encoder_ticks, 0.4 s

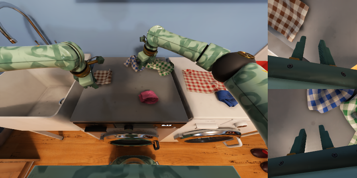R joints 95 16 -83 68 106 -90 38, 644 -54 934, 23 20 -95, 64 -77 -1, 31. L joints 111 51 -105 121 103 -89 30, 490 208 939, 29 -1 -96, -90 -36 -26, 31. Torso joints 269. Base. Head 0 52. Camera 171 0 1297, 62 0 -78, 0 -100 0
3128,2231,1105,2816,3259,1020,2482,31,3315,2629,859,3428,3222,1031,2385,31,269,0,0,2048,2049,2636

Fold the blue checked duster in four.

3094,2129,1132,2616,3161,1143,2403,31,3314,2629,859,3428,3222,1031,2384,31,269,0,0,2048,2051,2636
